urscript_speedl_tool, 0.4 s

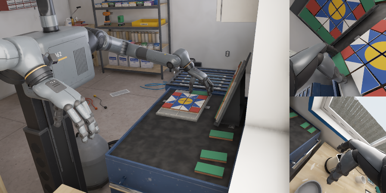R -204 325 545, 0 100 0, 90 0 -45, 96, tips 17 -13 122, 29 106 123, 6 107 125, -18 107 121. L 260 568 1238, 7 100 1, -90 5 44, 87, tips 17 4 124, 28 -100 125, 6 -100 125, -14 -43 56. Base. Camera 597, -3 42 91, 100 7 0

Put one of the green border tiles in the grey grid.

speedl(in_tool([0.000, 0.000, 0.000, 0.00, 0.00, 0.00]), a=5) # right
rq_move(0) # right
set_thumb([0.000, 0.000, 0.000]) # right
set_index([0.000, 0.000, 0.000]) # right
set_middle([0.000, 0.000, 0.000]) # right
set_ring([0.000, 0.000, 0.000]) # right
speedl(in_tool([0.000, -0.002, 0.005, -0.05, 0.08, 0.00]), a=5) # left
rq_move(62) # left
set_thumb([-0.002, 0.015, -0.003]) # left
set_index([0.002, -0.011, -0.003]) # left
set_middle([0.000, -0.007, -0.001]) # left
set_ring([0.000, 0.000, 0.000]) # left
set_base([0.000, 0.000, 0.000])
